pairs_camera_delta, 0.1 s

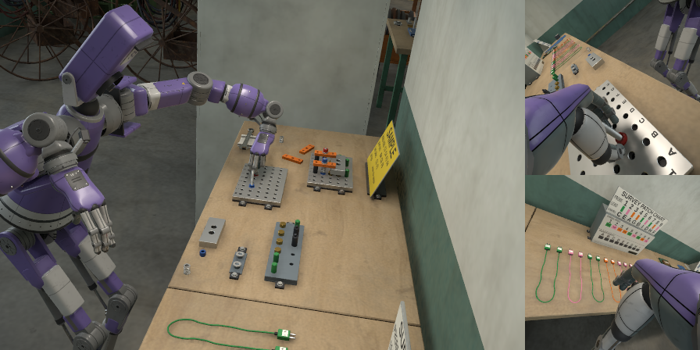R -351 115 1059, -7 87 48, 76 36 -54, 96, tips 15 -12 123, 21 106 124, 4 106 125, -13 107 122. L -23 -25 1919, -7 87 49, 32 -44 84, 32, tips 15 -24 124, 24 -72 125, 6 -69 125, -10 -40 66. Base. Camera 954, 7 -87 -48

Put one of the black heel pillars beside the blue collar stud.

R: position x=+0 y=+0 z=+0 thumb thumb_x=+0 thumb_y=+0 thumb_z=+0 | L: position x=-1 y=+0 z=+0 rotation rx=+1.8 ry=-21.9 rz=-12.1 grip=-2 thumb thumb_x=+1 thumb_y=-4 thumb_z=+0 index index_x=+0 index_y=+2 index_z=+0 middle middle_x=+0 middle_y=+2 middle_z=+0 ring ring_x=+0 ring_y=+0 ring_z=-1
